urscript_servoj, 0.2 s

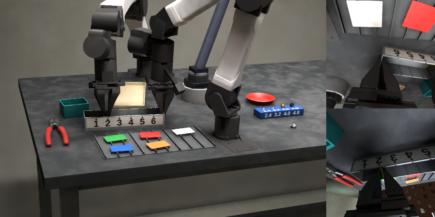R joints 57 49 56 57 83 -21, 329 131 27, 6 32 -94, -98 19 0, 9. L joints 52 -15 139 52 86 -48, 185 172 26, -1 -11 -99, 98 -18 1, 1. Camera 698 1415 513, -36 -87 -33, -93 37 3
servoj([1.0016, 0.8578, 0.9746, 0.9977, 1.4477, -0.3587]) # right
rq_move(226) # right
servoj([0.9089, -0.2638, 2.4248, 0.9051, 1.4950, -0.8418]) # left
rq_move(250) # left

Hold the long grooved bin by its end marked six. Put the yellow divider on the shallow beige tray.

servoj([1.0036, 0.8578, 0.9603, 1.0041, 1.4478, -0.3575]) # right
rq_move(255) # left
